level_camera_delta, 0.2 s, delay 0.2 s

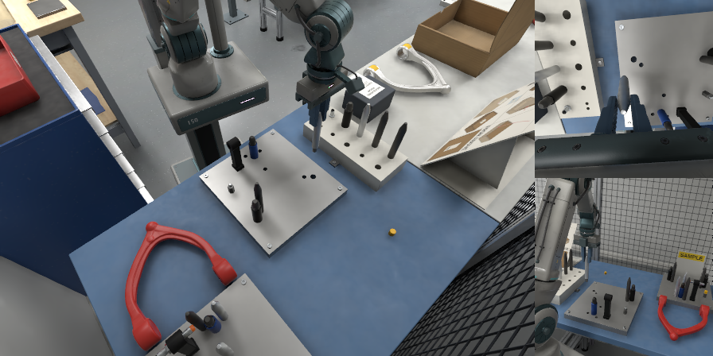R 99 506 532, 0 100 0, -76 0 -65, 18. Camera 711, -4 81 58, 100 4 0

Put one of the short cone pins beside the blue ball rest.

R409524494500500501483
